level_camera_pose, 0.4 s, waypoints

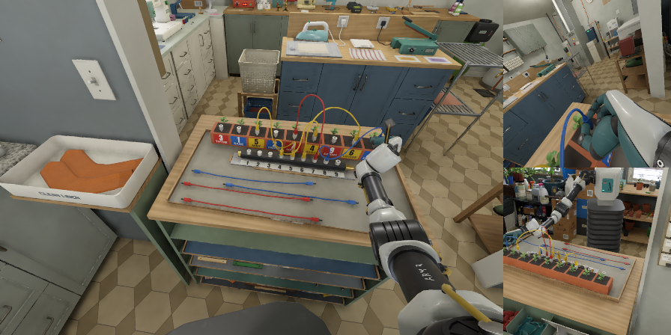R 498 525 666, -8 45 89, 100 0 9, 1, tips 19 35 106, 19 57 107, 7 46 62, -10 43 56, -22 41 51. Base. Head -12 45. Camera 644, 0 72 69, 100 0 0
R625631417492545589600500509001t500500500i500500500m500500500r500500500l500500500 B500500500 E500500

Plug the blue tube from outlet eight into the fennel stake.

R624634416492544589600500508000t502520488i505480485r500501499 E497500
